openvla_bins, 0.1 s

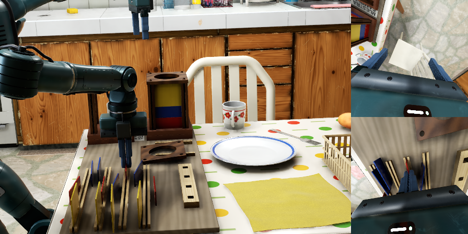R -120 110 1332, 4 96 29, 100 -5 5, 1. L -117 -281 1833, 4 96 29, -31 -26 91, 110. Base. Camera 532, -3 -96 -29

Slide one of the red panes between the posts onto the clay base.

128 118 125 128 128 128 1 128 128 128 128 128 128 255 128 128 128
